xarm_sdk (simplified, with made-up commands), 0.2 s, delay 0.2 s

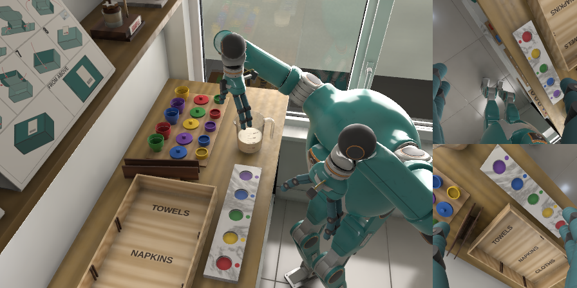R 389 -204 373, 0 0 -100, 0 100 0, 126, tips 0 -75 146, 12 74 147, -12 74 147. L 470 247 411, 21 -20 -96, 16 -96 23, 126, tips 0 75 145, 12 -74 147, -12 -74 147. Base. Camera 940 662 1170, -36 -65 -67, -86 51 -3
right.set_servo_cartesian([389.1, -204.2, 372.8, 179.9, 0.0, -180.0])
right.set_gripper_position(850)
right.move_thumb(0.0, -74.9, 145.6)
right.move_index(11.5, 73.6, 146.7)
right.move_middle(-11.5, 73.6, 146.7)
left.set_servo_cartesian([470.3, 247.1, 411.4, 166.3, -10.0, 11.9])
left.set_gripper_position(850)
left.move_thumb(0.0, 75.1, 145.4)
left.move_index(11.5, -74.1, 146.5)
left.move_middle(-11.5, -74.1, 146.5)
base.move(0.0, 0.0, 0.0)

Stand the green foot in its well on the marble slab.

right.set_servo_cartesian([378.9, -227.1, 359.8, 179.9, 0.1, -180.0])
right.set_gripper_position(752)
right.move_thumb(0.0, -62.9, 145.6)
right.move_index(11.5, 61.6, 146.7)
right.move_middle(-11.5, 61.6, 146.7)
left.set_servo_cartesian([470.2, 247.2, 411.7, 166.3, -10.0, 11.9])
base.move(0.1, 0.4, -0.1)
